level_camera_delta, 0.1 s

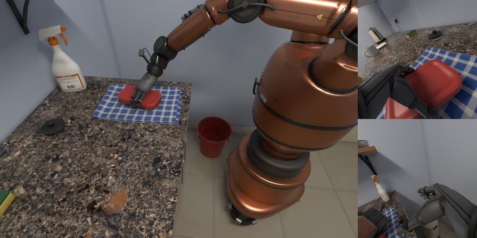R 44 263 811, -74 48 -46, -52 2 86, 81, tips 13 -10 103, 18 89 104, 3 90 105, -11 90 102. L -165 491 636, -34 92 17, 38 -3 93, 81, tips 12 15 101, 17 -94 101, 3 -93 103, -10 -94 99. Camera 521, -1 70 72, 100 1 0

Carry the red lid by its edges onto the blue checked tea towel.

R500500500 L500503500t499496501i500506502m500502500r500502501
